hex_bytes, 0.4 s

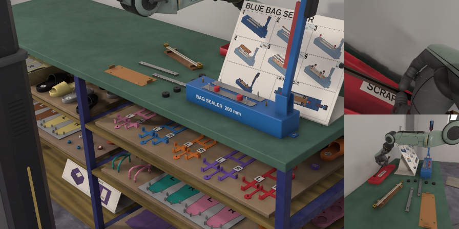R 274 709 1920, 13 98 -14, 84 -3 55, 0, tips 22 42 128, 25 66 132, 8 54 76, -13 52 68. Base. Camera 795, -2 46 89, 100 5 0

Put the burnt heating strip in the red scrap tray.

8237FE8A3800800800FF2800800800800800800800800800800800800800800800
